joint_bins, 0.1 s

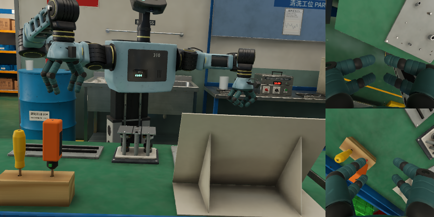R joints 114 71 -95 89 97 -109 -94, 459 -424 286, -1 -1 -100, -38 93 0, 48, tips 19 -32 131, 19 32 131, -19 32 131, -19 -32 131. L joints 82 79 -75 121 -87 97 -48, 395 319 180, 0 0 -100, 0 -100 0, 13, tips 18 14 109, 19 -14 109, -19 -15 109, -19 14 109. Torso joints 738. Base. Camera 1372 -570 415, -87 45 -19, 45 89 5

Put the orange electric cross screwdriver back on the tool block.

done
